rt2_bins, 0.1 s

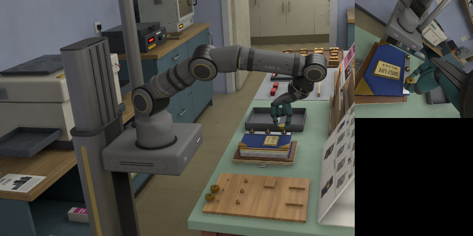R 493 -14 86, 0 -1 -100, -86 51 -1, 10, tips 13 24 105, 13 54 105, 6 38 53. Base. Camera 635 -1274 588, -34 88 -34, 94 32 -10

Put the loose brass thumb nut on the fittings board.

0 119 113 129 129 128 92 255 128 128 128 128 128 128 128 128 128 128 128 128
